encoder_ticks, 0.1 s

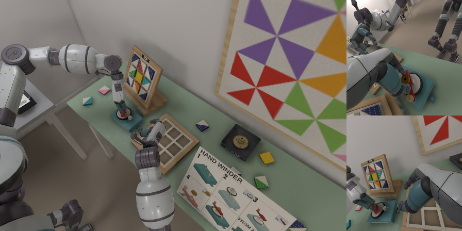R joints 87 41 -41 122 59 -61 82, 712 18 181, -3 82 -57, 100 3 0, 28, tips 21 25 153, 22 91 155, 9 54 92. L joints -29 125 61 96 140 -74 -82, 688 258 107, 0 2 -100, 35 94 2, 20, tips 22 -30 153, 23 -86 155, 8 -56 88. Torso joints 293. Base. Camera 474 -546 1099, 33 47 -81, 80 -60 -2
3037,2514,1586,3440,2722,1356,2985,28,21,25,153,22,91,155,9,54,92,1718,3471,2740,3140,3640,1209,1113,20,22,-30,153,23,-86,155,8,-56,88,293,0,0,2048

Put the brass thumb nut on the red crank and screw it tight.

3037,2514,1586,3440,2722,1355,2985,28,21,25,153,22,91,155,9,54,92,1782,3405,2683,3231,3572,1399,1382,20,22,-30,153,22,-85,155,9,-56,90,293,0,0,2048
